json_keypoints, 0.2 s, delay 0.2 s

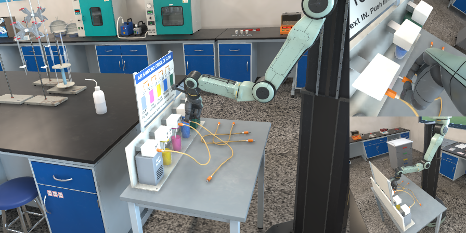R 256 -574 162, 38 -1 -93, -84 -42 -34, 0, tips 23 42 128, 25 68 131, 8 54 75, -13 51 68. Base. Camera 1372 593 895, -61 -69 -39, -72 69 -9
{"arm": {"points": [210.2, -573.5, 273.2, 264.2, -570.1, 165.6, 247.4, -578.6, 158.8], "thumb": [22.7, 42.3, 128.2], "index": [24.6, 68.2, 130.8], "middle": [8.2, 54.4, 75.3], "ring": [-13.4, 51.4, 67.7]}, "base": [0.0, 0.0, 0.000]}

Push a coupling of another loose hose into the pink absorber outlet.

{"arm": {"points": [214.1, -582.1, 273.0, 267.6, -578.9, 165.2, 250.6, -586.9, 158.3], "thumb": [24.7, 62.9, 116.7], "index": [29.6, 46.2, 113.8], "middle": [8.2, 54.4, 75.2], "ring": [-13.4, 50.6, 68.2]}}
